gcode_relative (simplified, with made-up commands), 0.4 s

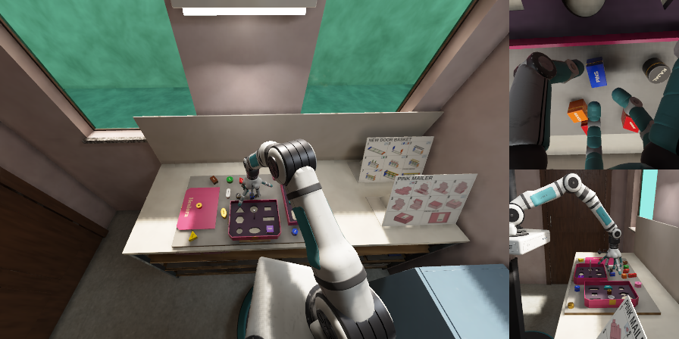R 568 325 70, 0 0 -100, 69 72 0, 47, tips 0 -32 147, 112 -36 129, 18 25 147, -18 26 147, -112 -36 130. Base. Camera 19 204 921, 64 13 -76, 20 -98 0

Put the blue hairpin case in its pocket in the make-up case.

G91 G1 X-0.3 Y0.3 Z-24.9 A0.0 B0.0 C0.0 S47.2
